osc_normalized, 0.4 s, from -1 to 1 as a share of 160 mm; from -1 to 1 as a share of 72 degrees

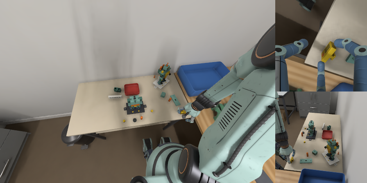R 236 -161 34, 0 0 -100, 100 2 0, 64, tips 0 -40 147, 35 20 147, -35 20 147. Base. Camera 43 205 705, 53 -3 -85, -6 -100 0

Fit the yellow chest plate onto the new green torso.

[0.000, 0.000, 0.000, 0.000, 0.000, 0.000, 0.18, 0.000, 0.000, 0.000, -0.020, -0.016, 0.011, 0.018, -0.010, 0.016, 0.000, 0.000, 0.000]
